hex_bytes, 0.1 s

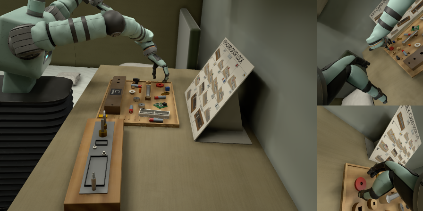R 29 460 1317, 0 100 -1, 77 0 -64, 49, tips 13 9 105, 20 71 106, 5 70 105. L -222 259 1436, 0 100 0, -99 0 -13, 81, tips 13 10 103, 18 -89 104, 3 -90 105. Base. Camera 1327, 2 41 91, 100 -5 0

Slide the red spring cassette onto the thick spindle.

8057F97FD80F7F87F663F800800800800800800800800800800800800800800800000800800800800800800800800800800800800
